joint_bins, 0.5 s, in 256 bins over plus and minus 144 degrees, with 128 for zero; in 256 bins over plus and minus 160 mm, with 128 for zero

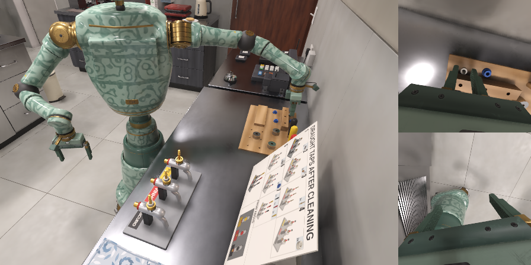R joints 18 47 -45 116 77 -109 84, 327 -250 822, 0 0 -100, 0 -100 0, 110. L joints 122 99 -141 51 122 -76 39, 199 792 934, 3 8 -100, 91 -41 0, 29. Torso joints 391. Base. Camera 1133 197 1561, -78 10 -61, 11 99 2

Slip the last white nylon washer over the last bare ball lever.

128 128 128 128 128 128 128 255 125 125 124 126 134 132 125 67 128 128 128 128
